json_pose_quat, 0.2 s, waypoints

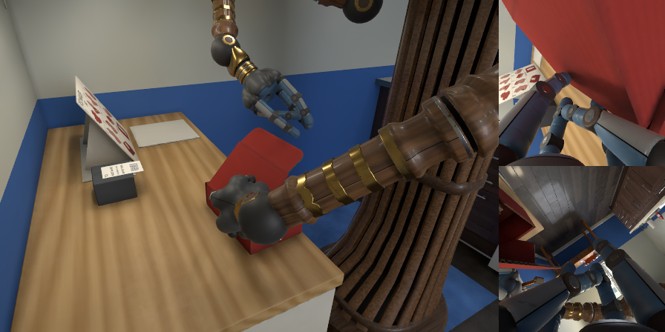R 497 -1 1109, -37 72 -58, -26 52 81, 0, tips 0 28 160, 32 5 190, 0 34 189, -32 3 189. L 695 35 956, -20 -86 -47, -84 40 -37, 0, tips 0 -28 160, 32 -5 189, -1 -37 191, -36 -1 189. Base. Camera 950 608 1382, -41 -79 -46, -89 46 1
{"right": {"position": [0.497, -0.001, 1.109], "rotation": [0.110, 0.208, -0.865, -0.444], "gripper": 0.000, "thumb": [0.000, 0.028, 0.160], "index": [0.032, 0.005, 0.190], "middle": [0.000, 0.034, 0.189], "ring": [-0.032, 0.003, 0.189]}, "left": {"position": [0.695, 0.035, 0.956], "rotation": [0.323, 0.377, -0.771, 0.399], "gripper": 0.000, "thumb": [0.000, -0.028, 0.160], "index": [0.032, -0.005, 0.189], "middle": [-0.001, -0.037, 0.191], "ring": [-0.036, -0.001, 0.189]}, "base": [0.000, 0.000, 0.000]}

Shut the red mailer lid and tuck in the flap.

{"right": {"position": [0.496, -0.001, 1.108], "rotation": [0.109, 0.206, -0.865, -0.444], "thumb": [0.000, 0.028, 0.159], "index": [0.033, 0.005, 0.189], "middle": [0.000, 0.033, 0.188], "ring": [-0.032, 0.004, 0.189]}, "left": {"position": [0.695, 0.036, 0.956], "thumb": [0.000, -0.029, 0.158], "index": [0.033, -0.006, 0.190], "middle": [-0.001, -0.032, 0.190], "ring": [-0.030, -0.003, 0.189]}}
